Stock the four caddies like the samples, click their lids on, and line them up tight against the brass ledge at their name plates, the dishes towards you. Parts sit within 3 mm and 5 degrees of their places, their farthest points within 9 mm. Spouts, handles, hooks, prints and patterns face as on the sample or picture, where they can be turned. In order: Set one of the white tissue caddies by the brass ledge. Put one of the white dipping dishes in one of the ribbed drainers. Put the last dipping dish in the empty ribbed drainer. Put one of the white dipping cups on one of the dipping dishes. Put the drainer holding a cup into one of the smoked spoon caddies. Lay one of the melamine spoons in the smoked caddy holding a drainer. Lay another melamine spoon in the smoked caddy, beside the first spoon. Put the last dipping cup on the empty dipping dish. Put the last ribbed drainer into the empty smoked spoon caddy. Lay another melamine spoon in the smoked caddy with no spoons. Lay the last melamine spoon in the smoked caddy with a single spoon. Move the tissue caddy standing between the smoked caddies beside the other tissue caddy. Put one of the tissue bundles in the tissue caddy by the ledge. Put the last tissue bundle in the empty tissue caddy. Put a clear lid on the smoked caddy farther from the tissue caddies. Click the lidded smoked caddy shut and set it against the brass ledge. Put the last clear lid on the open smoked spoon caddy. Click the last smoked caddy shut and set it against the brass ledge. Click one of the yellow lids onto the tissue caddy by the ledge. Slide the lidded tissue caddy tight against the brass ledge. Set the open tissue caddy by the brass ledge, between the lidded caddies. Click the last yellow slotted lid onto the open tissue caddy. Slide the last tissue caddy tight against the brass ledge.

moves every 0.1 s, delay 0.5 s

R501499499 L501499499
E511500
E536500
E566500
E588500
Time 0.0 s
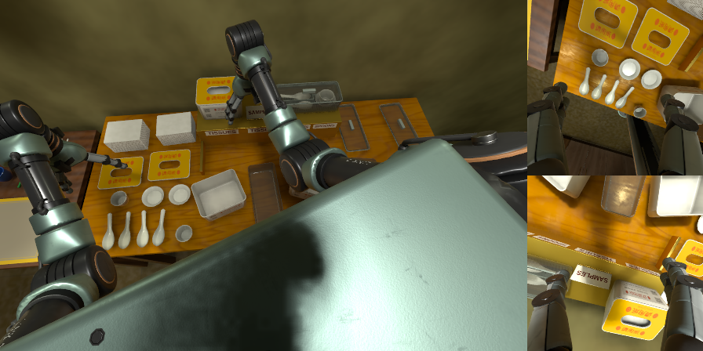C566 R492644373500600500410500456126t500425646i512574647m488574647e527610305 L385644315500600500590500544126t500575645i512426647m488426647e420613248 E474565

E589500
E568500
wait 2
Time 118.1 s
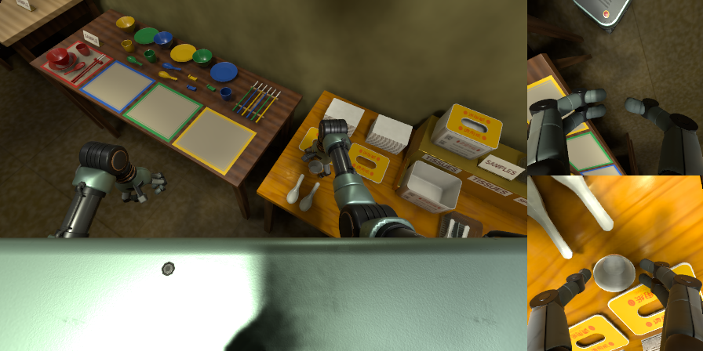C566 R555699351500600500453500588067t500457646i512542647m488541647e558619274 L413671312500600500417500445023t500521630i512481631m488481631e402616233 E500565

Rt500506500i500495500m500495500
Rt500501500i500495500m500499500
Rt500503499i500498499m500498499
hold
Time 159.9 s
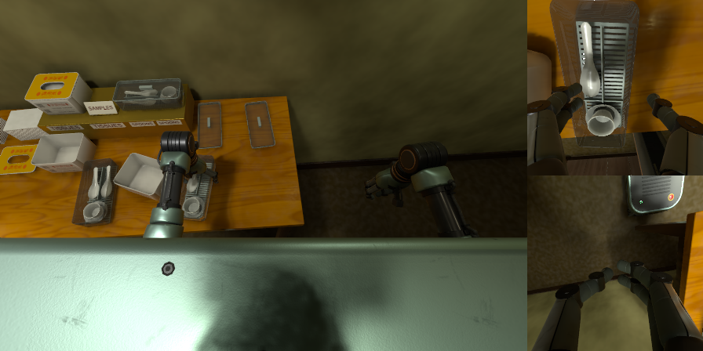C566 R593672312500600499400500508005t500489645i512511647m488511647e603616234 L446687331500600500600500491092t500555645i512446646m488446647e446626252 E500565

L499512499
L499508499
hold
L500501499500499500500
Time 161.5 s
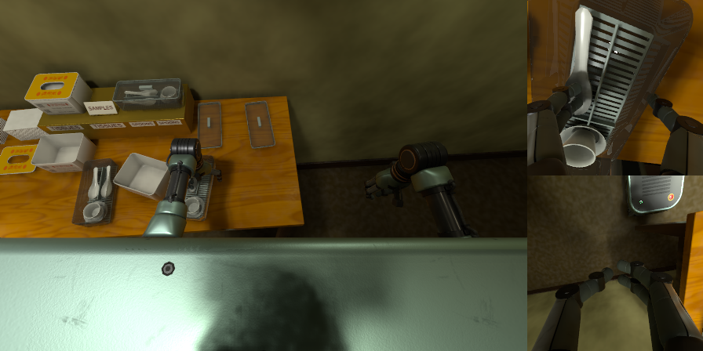C566 R593672312500600499400500508005t500489645i512511647m488511647e603616234 L447701335500600499597500522092t500555645i512446646m488446646e446625258 E500565

L500492499
hold
hold
hold
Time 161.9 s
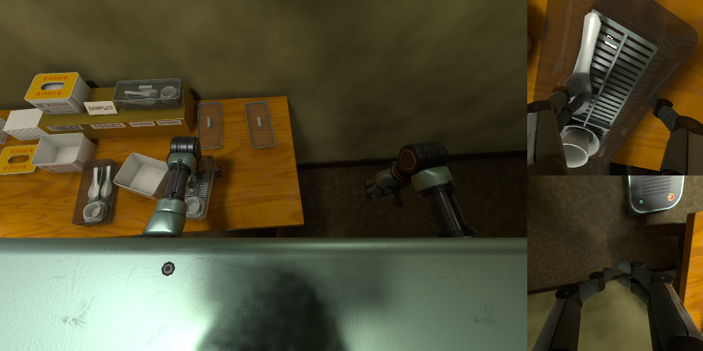C566 R593672312500600499400500508005t500489645i512511647m488511647e603616234 L446701337500600500595500532092t500555645i512446646m488446646e445625259 E500565

L499493500
L499485499
L499476499
L500472498500501500500
L500475498500503500500
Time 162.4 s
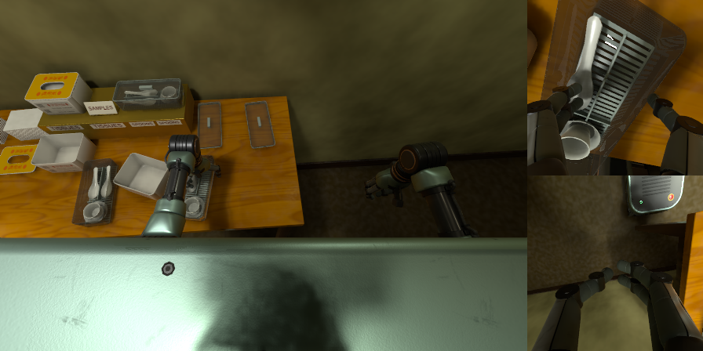C566 R593672312500600499400500508005t500489645i512511647m488511647e603616234 L446699337500600500595500532092t500555645i512446646m488446646e445625258 E500565

L500484496499507500500
L501492493499513500500
L501498491500518500500
L500502492500517500500
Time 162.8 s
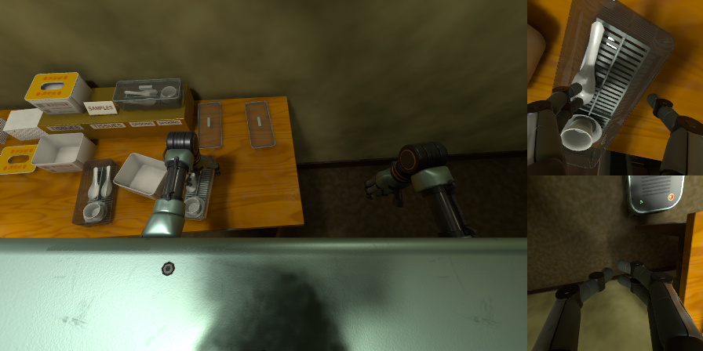C566 R593672312500600499400500508005t500489645i512511647m488511647e603616234 L446693337500600500595500532092t500555645i512446646m488446646e445625257 E500565

L500503493500513500500
L500502496
L500500498500502500500
hold
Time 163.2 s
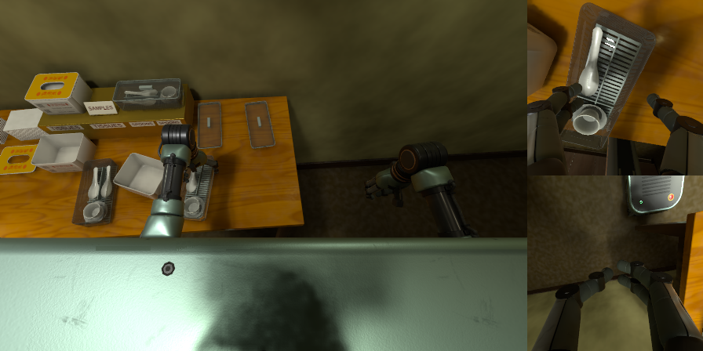C566 R593672312500600499400500508005t500489645i512511647m488511647e603616234 L447686335500600500598500521092t500555645i512446646m488446646e446625256 E500565

hold
hold
hold
hold
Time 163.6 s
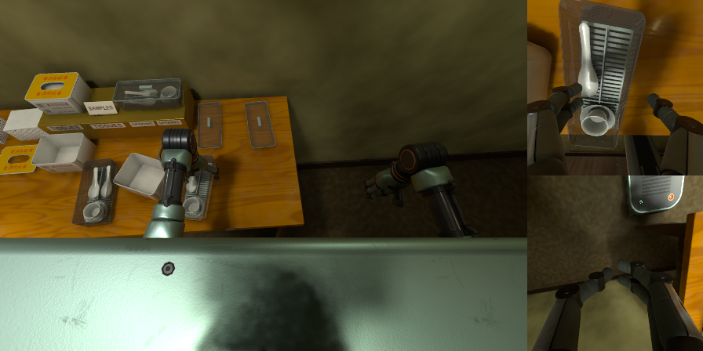C566 R593672312500600499400500508005t500489645i512511647m488511647e603616234 L447687333500600500600500503092t500555645i512446646m488446646e446626253 E500565

L499510499
L499521499
L499527499
L499528499
L499522498
L499514498
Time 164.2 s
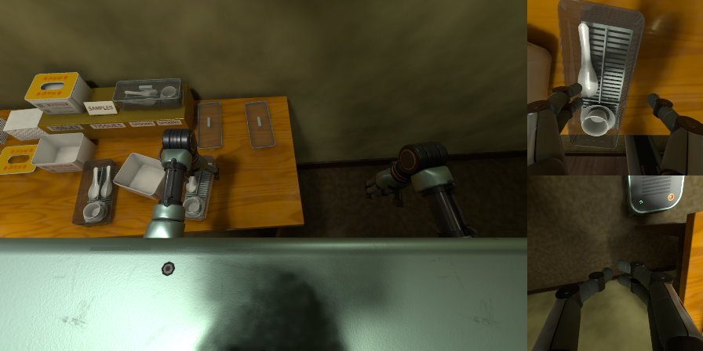C566 R593672312500600499400500508005t500489645i512511647m488511647e603616234 L447687333500600500600500502092t500555645i512446646m488446646e446626253 E500565

L500506499
L500501499501501500500
L500499496501507499500
L500499493500513499500
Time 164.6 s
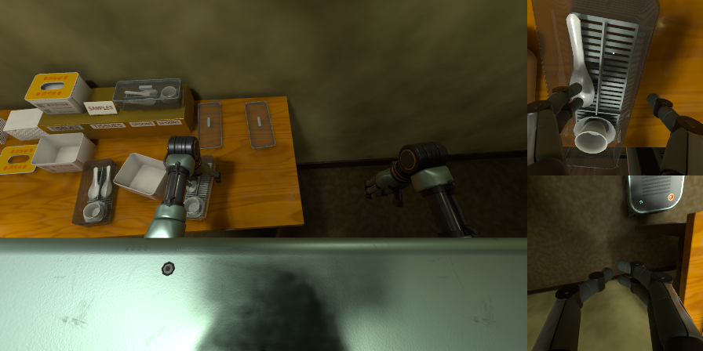C566 R593672312500600499400500508005t500489645i512511647m488511647e603616234 L447697333500600499600500502092t500555645i512446646m488446646e446626255 E500565

L499500492500515500500
L498500492500516500500
L498500492500516500500
L498500492500516500500
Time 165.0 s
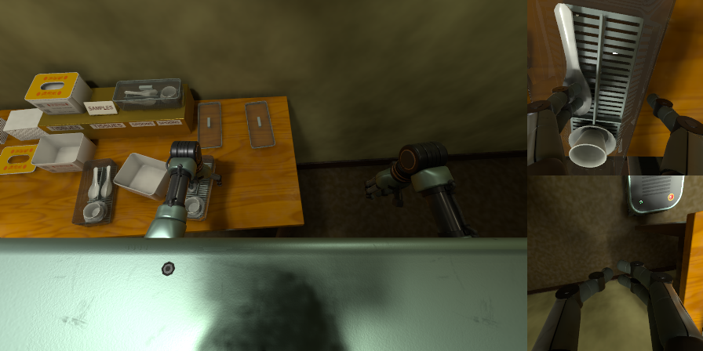C566 R593672312500600499400500508005t500489645i512511647m488511647e603616234 L447701333500600500600500502092t500555645i512446646m488446646e446626255 E500565

L498500492500516500500
L497499493500515500500
L497499495500509499500
L499499498500503499500
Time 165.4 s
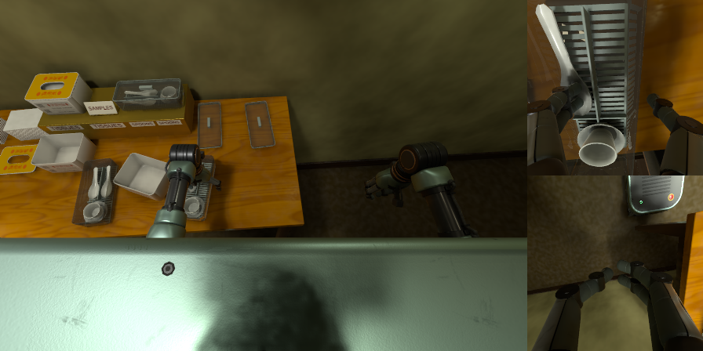C566 R593672312500600499400500508005t500489645i512511647m488511647e603616234 L447701330500600500598500481091t500555645i512446646m488446646e446626252 E500565

L499494499
L499490499
L499492499
hold
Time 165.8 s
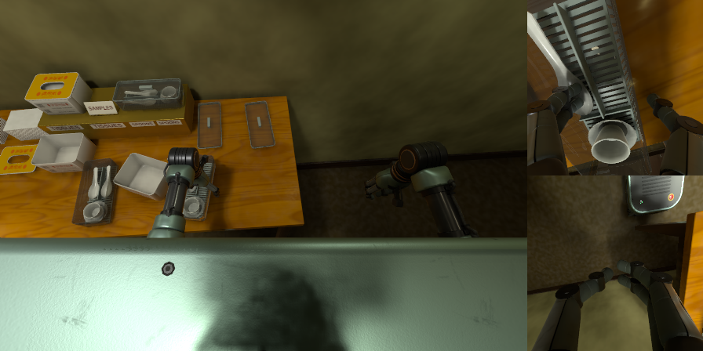C566 R593672312500600499400500508005t500489645i512511647m488511647e603616234 L446701327500600500591500459092t500555645i512446646m488446646e445627249 E500565

hold
hold
hold
L500494499
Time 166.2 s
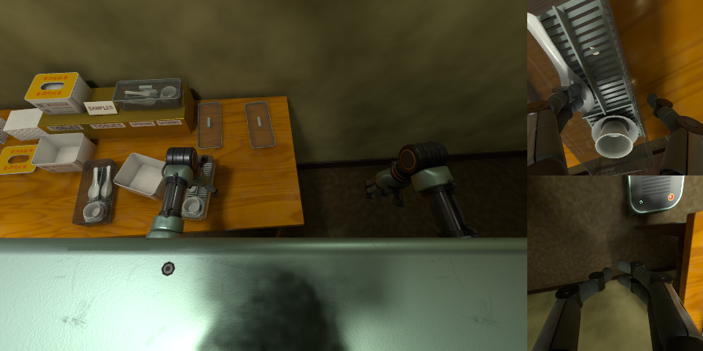C566 R593672312500600499400500508005t500489645i512511647m488511647e603616234 L446699327501600500590499456092t500555645i512446646m488446646e445627248 E500565

L500486499
L500476499
L500468499t500496500i500505500m500505500
L500462499t500488497i500512497m500513496
L499460499i500512496
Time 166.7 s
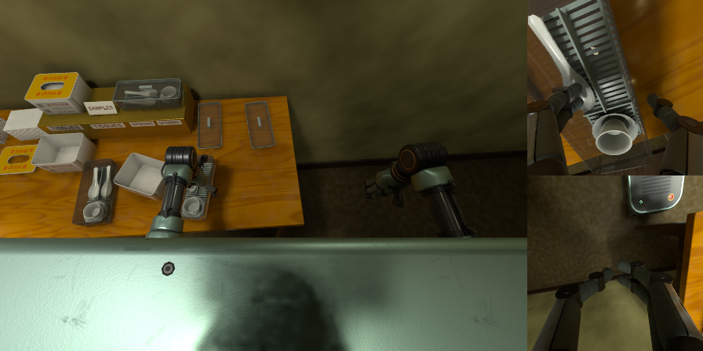C566 R593672312500600499400500508005t500489645i512511647m488511647e603616234 L446698327501600500590499456092t500555645i512446646m488446646e445627248 E500565

L499467499t500491496i500513490m500513489
L500478499t500495496i500514486m500513487
L500488499t500493492i500512488m500512489
Lt500488488i500511493m500511494
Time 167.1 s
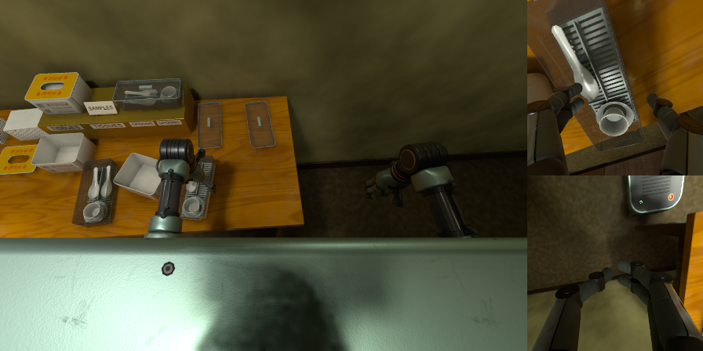C566 R593672312500600499400500508005t500489645i512511647m488511647e603616234 L446687327500600500590500456088t500553645i512448646m488448646e445627247 E500565

Li500510498m500510498
Lt500493494i500505500m500506500
Lt500496498i500505500m500505500
Lt500496500i500504500m500504500
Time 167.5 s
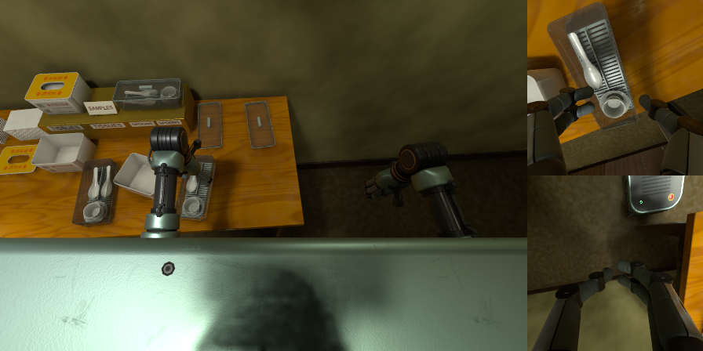C566 R593672312500600499400500508005t500489645i512511647m488511647e603616234 L446675327501600500590500456057t500541641i512467634m488467634e445627248 E500565

Lt500494500 B500503500
Li500501499m500501499 B499509500
Lt500499500i500501500m500501500 B499518500
Lt500499500i500501500m500502500 B498526500
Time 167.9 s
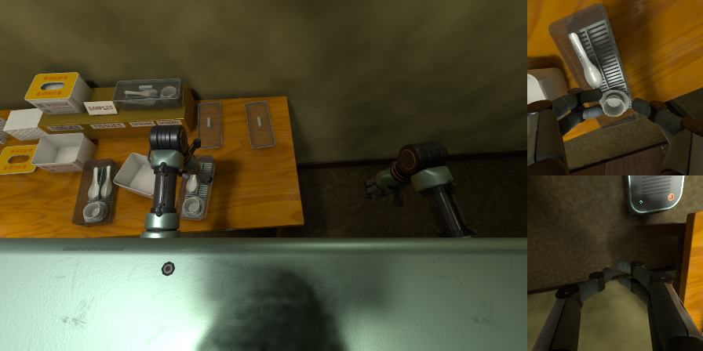C566 R593672312500600499400500508005t500489645i512511647m488511647e603616234 L446675327501600500590499456035t500529629i512477631m488477631e445627248 E500565

Lt500495497i500505498m500505498 B498534500
Lt500499500i500501500m500501500 B497541500
L498500499t500495499i500503499m500502499 B497548500
Lt500500501i500498501m500497501 B497554500
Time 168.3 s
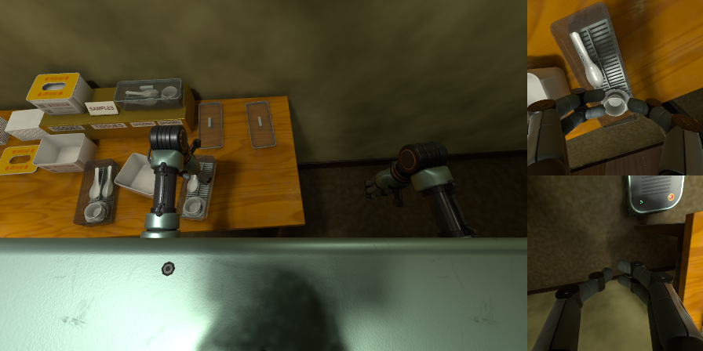C566 R592672312499600499400499508005t500489645i512511647m488511647e602616234 L445675327500600500590500456027t500524629i512480630m488480630e445627248 E500565

Li500498501 B497559500
B496562500
B496566500
B495570500
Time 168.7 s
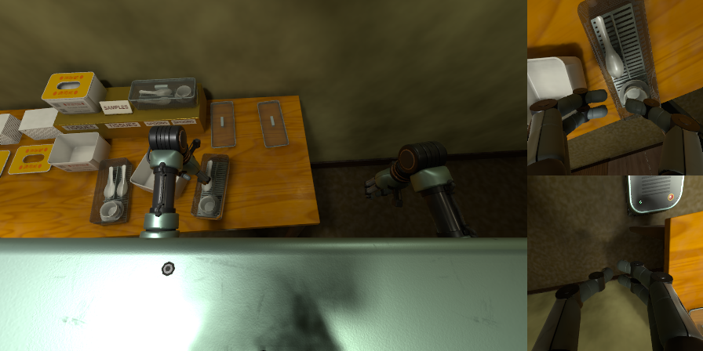C566 R592672312500600499400500508005t500489645i512511647m488511647e605616234 L445675327500600500590500456022t500521628i512482629m488483630e447627248 E500565

B495570500
B495572500
B496571500
B496571500
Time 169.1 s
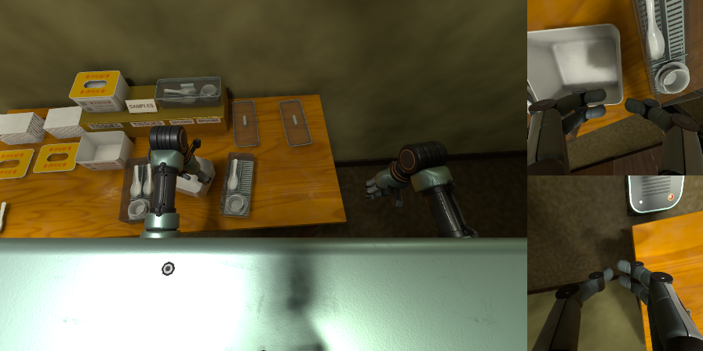C566 R593672312500600499400500508005t500489645i512511647m488511647e606616234 L445675327500600500590500456023t500521629i512481630m488481630e449627248 E500565

B496570501
B496568500
B496563500
B496558500
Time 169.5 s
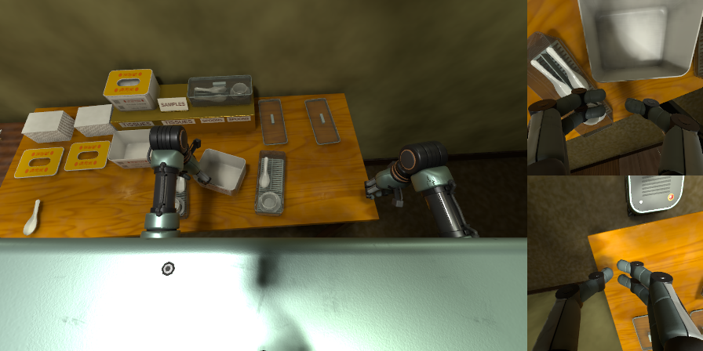C566 R593671312500600499400500508005t500489645i512511647m488511647e607616234 L446675327501600500590499456023t500521629i512481630m488480630e450627248 E500565

B496553501
B497546500
B498540500
B498534500
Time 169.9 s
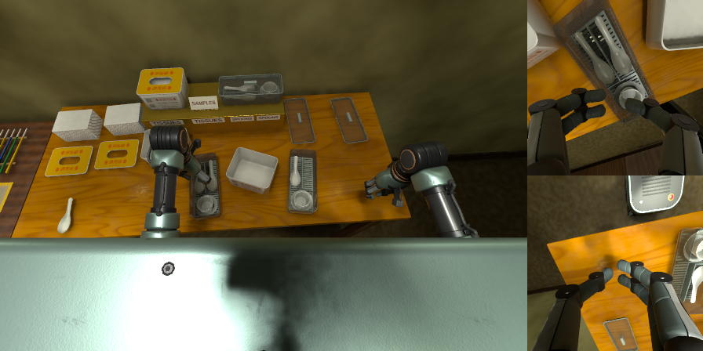C566 R593672312500600499400500508005t500489645i512511647m488511647e607616234 L446675327501600500590499456023t500521629i512481630m488480630e449627248 E500565

B498527500
B499519500
B500509500
hold
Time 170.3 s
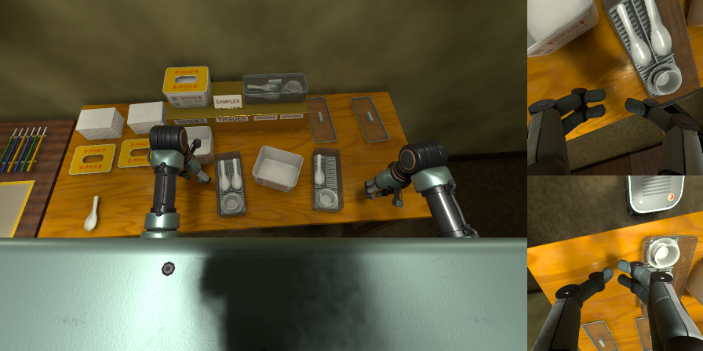C566 R593671312500600499400500508005t500489645i512511647m488511647e606616234 L446675327501600500590499456023t500521629i512481630m488480630e449627248 E500565

hold
hold
hold
hold
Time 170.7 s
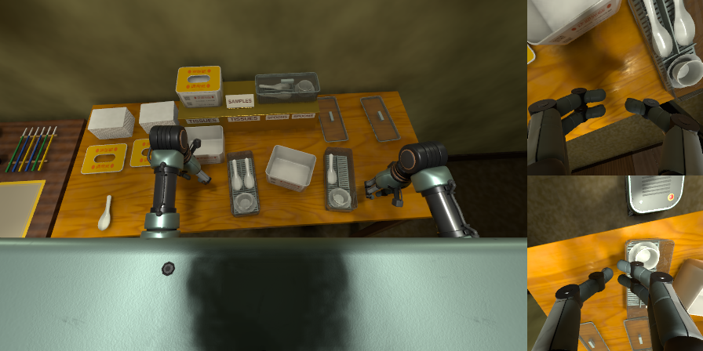C566 R594671312500600499400500508005t500489645i512511647m488511647e605616234 L447675327501600500590499456023t500521629i512481630m488480630e448627248 E500565

hold
L490501498500499500500
L481503497501498500500
L467507495501496500500
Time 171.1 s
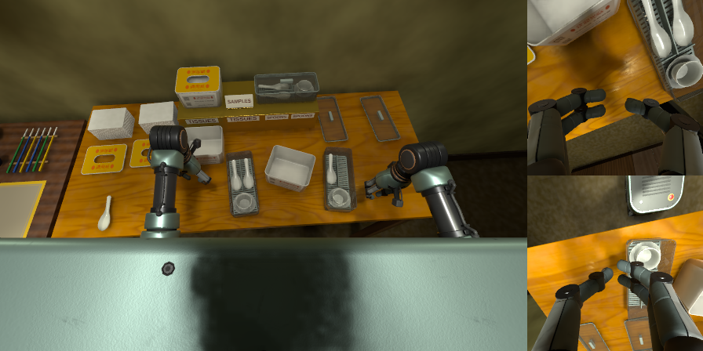C566 R593672312500600499400500508005t500489645i512511647m488511647e602616234 L445675327500600500590500456023t500521629i512481630m488480630e444627248 E500565

L456509493502494500500
L447511492502493500500
L444512492502492500500
L442512492502490500500
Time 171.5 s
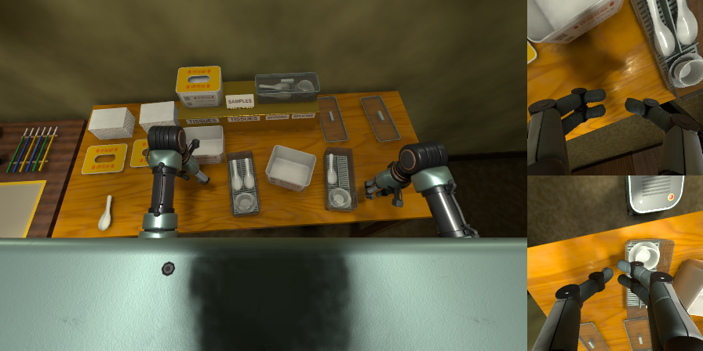C566 R593672312500600499400500508005t500489645i512511647m488511647e603616234 L444675327500600500590500457023t500521629i512481630m488480630e444627248 E500565

L443512492503490500500
L444512492503490500500
L443511492503489500500
L443511492503489500500
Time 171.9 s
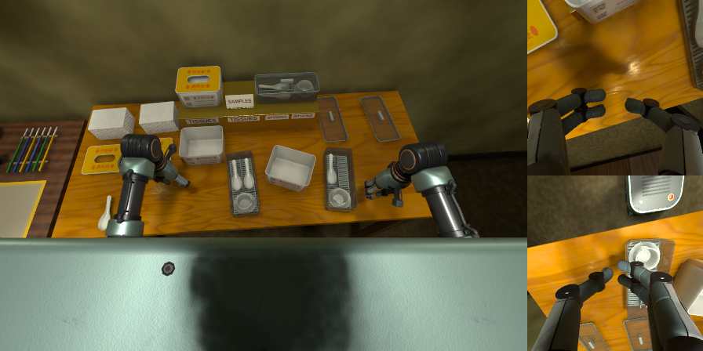C566 R593672312500600499400500508005t500489645i512511647m488511647e603616234 L425680324500600502594501465023t500521629i512481630m488480630e426625244 E500565

L444512492503490500500
L444512491503491500500
L444512492503491500500
L449513493503493500500
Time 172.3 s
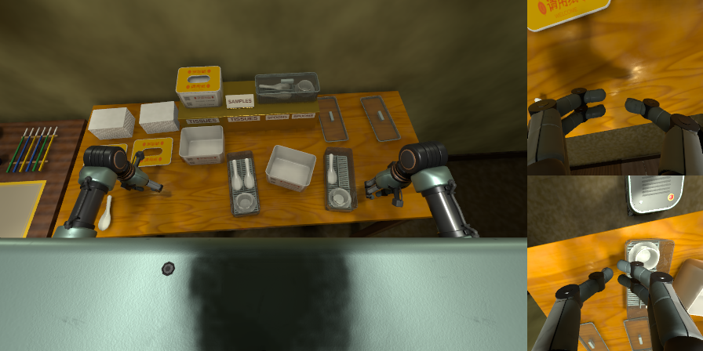C566 R593672312500600499400500508005t500489645i512511647m488511647e603616234 L400685321500600506598501480023t500521629i512481630m488480630e404617239 E500565

L455514494502494501500
L468513495501496501500
L481511496501498500500
L492507497
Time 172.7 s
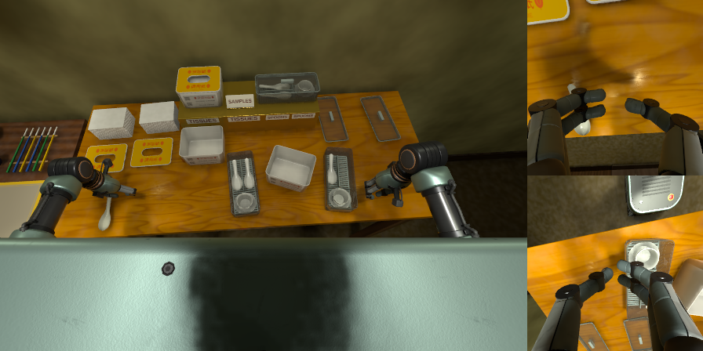C566 R593671312500600499400500508005t500489645i512511647m488511647e604616234 L376691318499600510600501495024t500521629i512481630m488480630e391608238 E500565

hold
hold
hold
hold
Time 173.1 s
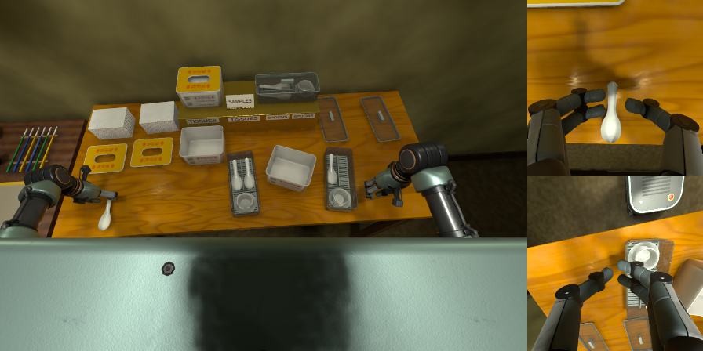C566 R593671312500600499400500508005t500489645i512511647m488511647e604616234 L359697316498599512600501502024t500521629i512481630m488480630e388605243 E500565

hold
L501499500
L501498500
L501498500
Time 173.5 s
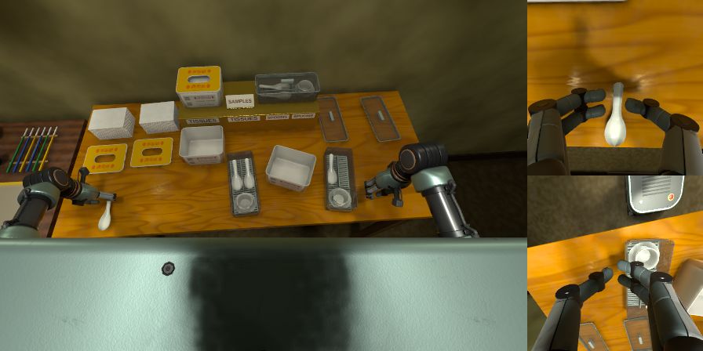C566 R593671312500600499400500508005t500489645i512511647m488511647e603616234 L357698316499599512600501503024t500521629i512481630m488480630e389605244 E500565

hold
hold
hold
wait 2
L502505499
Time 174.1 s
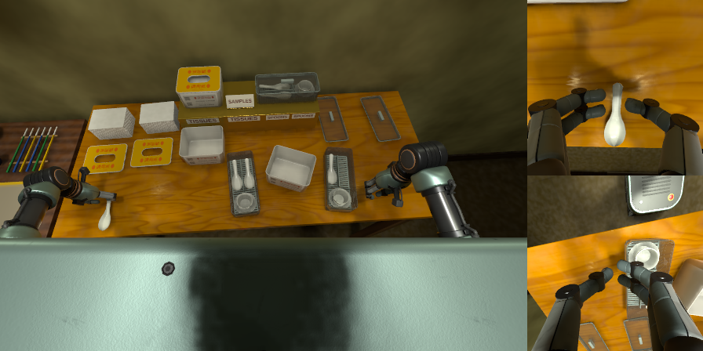C566 R593671312500600499400500508005t500489645i512511647m488511647e603616234 L358698316498599512600501503024t500521629i512481630m488480630e389605244 E500565

L503512500500500501500
L502514500
L501512499
L500507499
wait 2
Lt500495500i500504500m500504500
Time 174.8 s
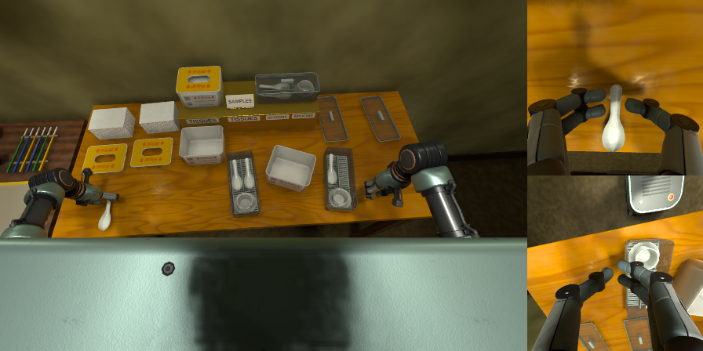C566 R593671312500600499400500508005t500489645i512511647m488511647e604616234 L358702316498599512600502503024t500521629i512481630m488480630e390607245 E500565

Li500505500m500505500
Lt500495500
Lt500497500i500505500m500505500
Lt500497500i500505500m500505500
Li500505500m500505500
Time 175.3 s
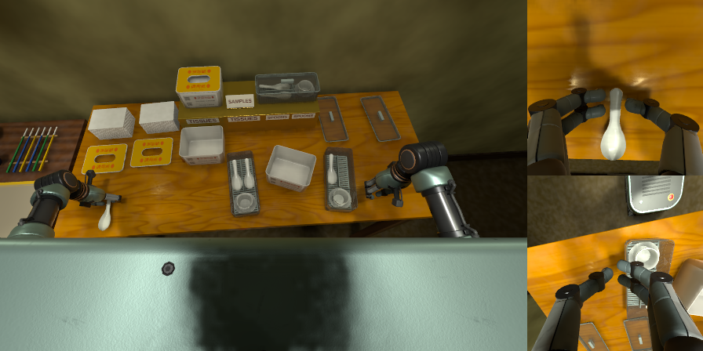C566 R593671312500600499400500508005t500489645i512511647m488511647e603616234 L358705316498599512600502503024t500521629i512481630m488480630e392608248 E500565

Lt500497500i500505500m500505500
Lt500497500i500505500m500505500
Lt500496500i500505500m500505500
Lt500500499i500500499m500501500
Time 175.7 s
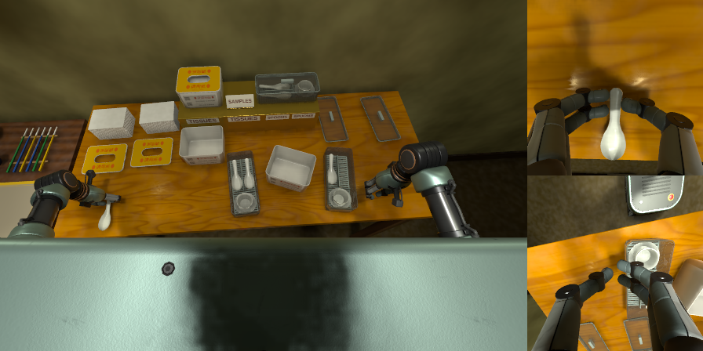C566 R593671312500600499400500508005t500489645i512511647m488511647e603616234 L358705316498599512600502503013t500516629i512485630m488485630e392608248 E500565

Lt500498498i500501498m500501498
hold
Li500501499m500501499
hold
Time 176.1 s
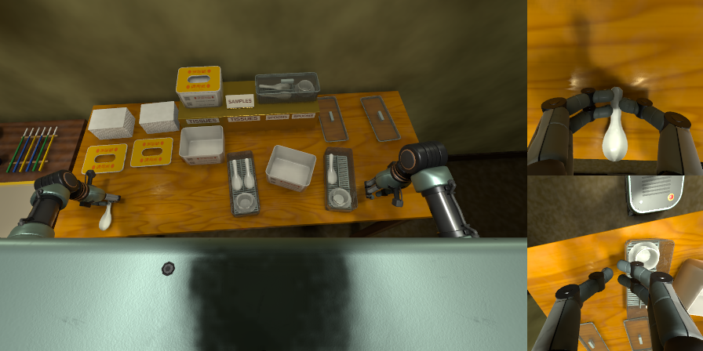C566 R593671312500600499400500508005t500489645i512511647m488511647e603616234 L358705316498599512600502503006t500513630i512491631m488490631e392608248 E500565

hold
L502491499
L506482501500499500500
L516474504502497501500
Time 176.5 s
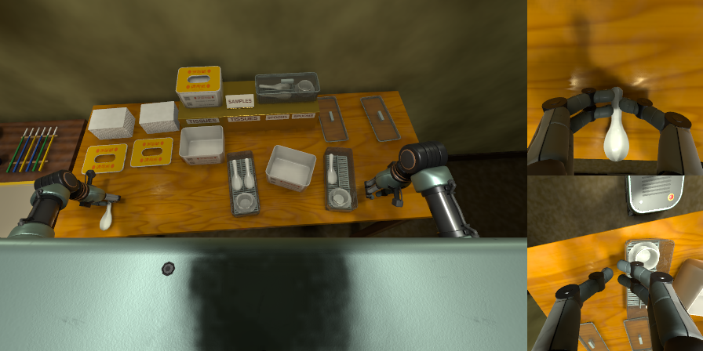C566 R593671312500600499400500508005t500489645i512511647m488511647e603616234 L358705316498599512600502503005t500513629i512491630m488491630e392608248 E500565

L530469508504495502500
L543468512506493503500
L551470516507491503500
L557472518509489504500
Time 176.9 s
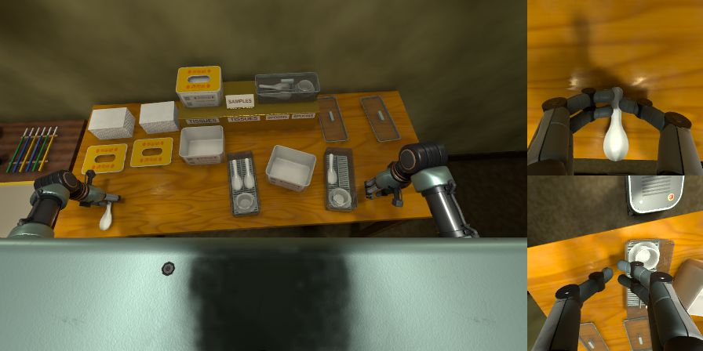C566 R593671312500600499400500508005t500489645i512511647m488511647e603616234 L358703316498599512600502503005t500513629i512491630m488491631e392608247 E500565

L558473518510488504500
L557474517511487503500
L557474518512487503500
L557474517512488503500
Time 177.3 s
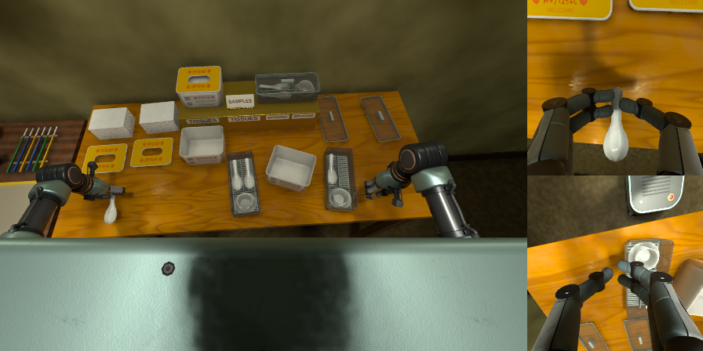C566 R593671312500600499400500508005t500489645i512511647m488511647e604616234 L370692320493598517599505510005t500513629i512491630m488491631e389606237 E500565

L555474517511489503500
L553475517510491502500
L548478515509493501500
L538482512507494501500
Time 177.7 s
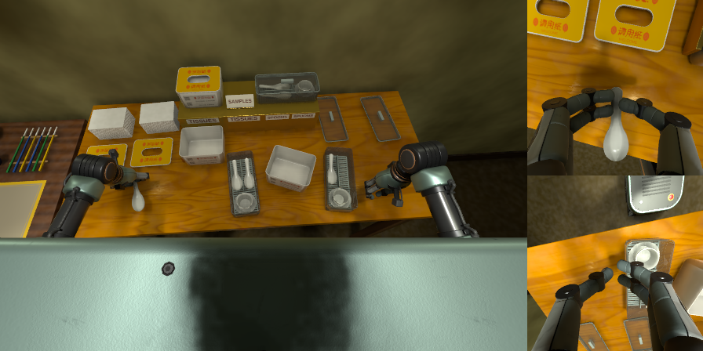C566 R593672312500600499400500508005t500489645i512511647m488511647e603616234 L393680328484594529596508528005t500513629i512491630m488491631e399614233 E500565

L525488507504496501500
L512494503
L503498501
hold
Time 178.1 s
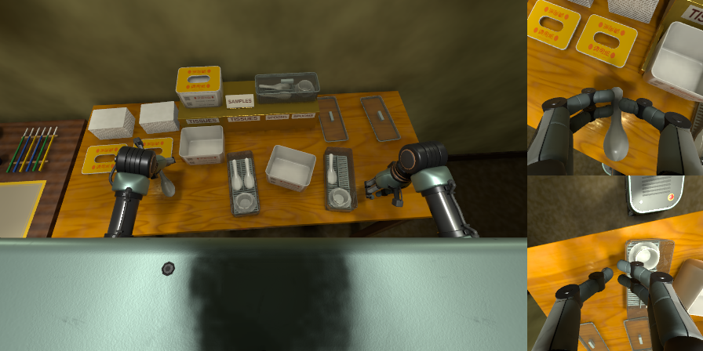C566 R593672312500600499400500508005t500489645i512511647m488511647e603616234 L416669336475588540590505544005t500513629i512491630m488491631e427625234 E500565

hold
hold
hold
hold
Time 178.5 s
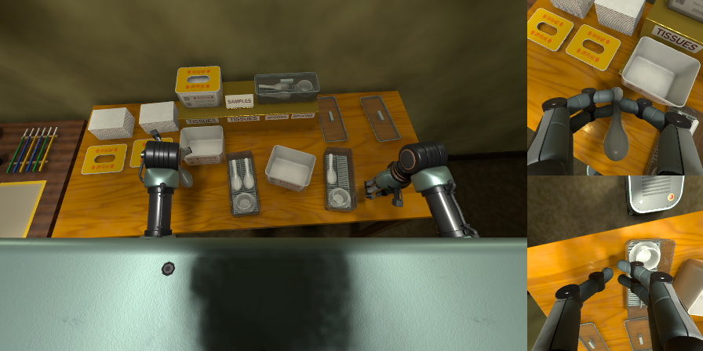C566 R593672312500600499400500508005t500489645i512511647m488511647e603616234 L428664340471585545587503550005t500513629i512491630m488491631e445627235 E500565

L499500498
hold
hold
hold
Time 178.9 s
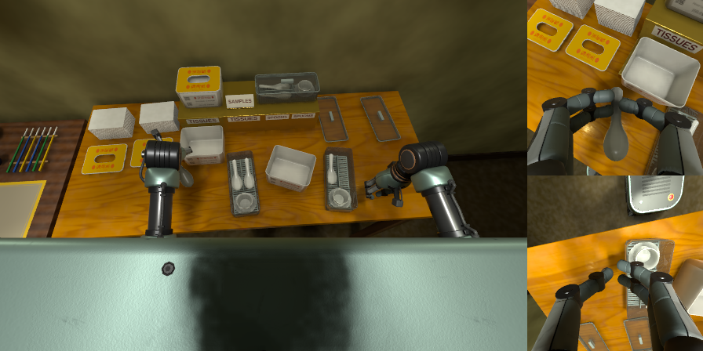C566 R593672312500600499400500508005t500489645i512511647m488511647e603616234 L429664340471585545587503550005t500513629i512491630m488491631e446627236 E500565

B501497497
B502490488
B504480475
B507470461
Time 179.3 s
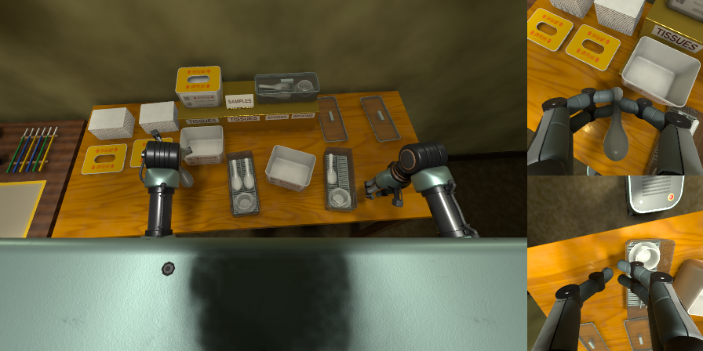C566 R593672312500600499400500508005t500489645i512511647m488511647e603616234 L428664340471585545587503550005t500513629i512491630m488491631e446627235 E500565

B509461450
B510452439
B510446432
B510443427
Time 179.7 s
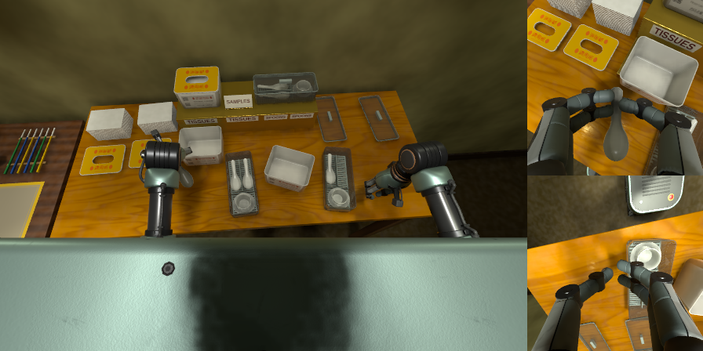C566 R594671312500600499400500508005t500489645i512511647m488511647e605616234 L429664340472585545587503550005t500513629i512491630m488491631e447627236 E500565

B511440423
B511440422
B510444427
B509446430
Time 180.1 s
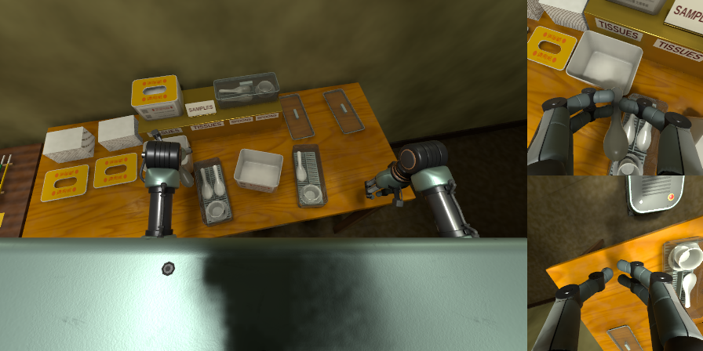C566 R594671312500600499400500508005t500489645i512511647m488511647e605616234 L429664340472585545587503550005t500513629i512491630m488491631e447627235 E500565

B509452439
B508461450
B507469460
B505480472
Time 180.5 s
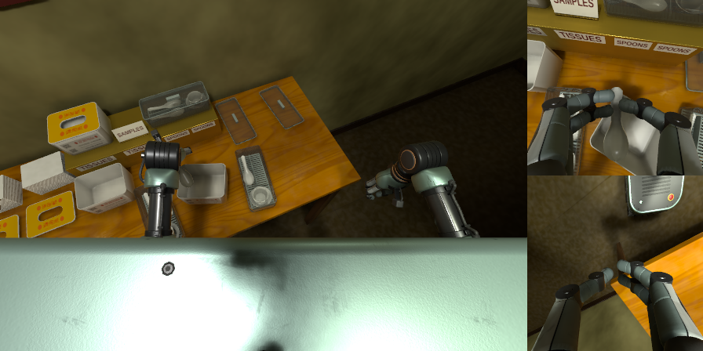C566 R593672312500600499400500508005t500489645i512511647m488511647e603616233 L428664340471585545587503550005t500513629i512491630m488491631e445627235 E500565

B503489485
hold
hold
hold
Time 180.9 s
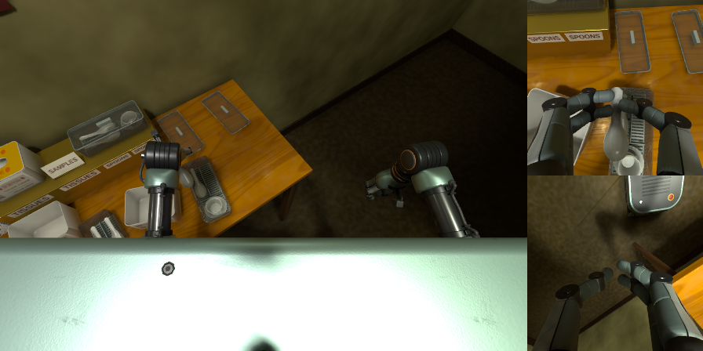C566 R592672312499600499400499508005t500489645i512511647m488511647e601616233 L428664340471585545587504550005t500513629i512491630m488491631e444627235 E500565

hold
hold
L503505499
L503512499
